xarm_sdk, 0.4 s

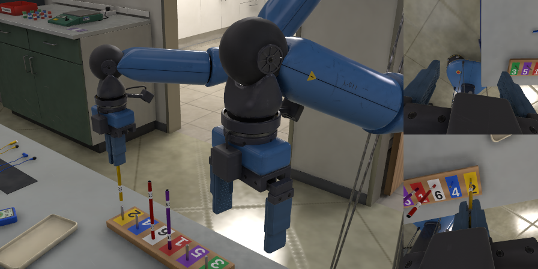R 584 -406 188, 0 0 -100, 20 -98 0, 7. L 631 96 318, 0 0 -100, 0 -100 0, 94. Base. Camera 970 477 669, -53 -75 -41, -81 58 -1
right.set_servo_cartesian([584.3, -405.8, 187.9, -179.9, 0.2, 11.3])
right.set_gripper_position(67)
left.set_servo_cartesian([631.4, 96.4, 318.1, 180.0, 0.0, 0.0])
left.set_gripper_position(850)
base.move(0.0, 0.0, 0.0)

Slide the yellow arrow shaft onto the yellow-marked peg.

right.set_servo_cartesian([585.3, -406.0, 178.3, -179.9, 0.2, 11.3])
right.set_gripper_position(0)
left.set_servo_cartesian([631.4, 96.5, 318.1, 180.0, -0.1, 0.0])
base.move(0.1, -0.1, 0.0)
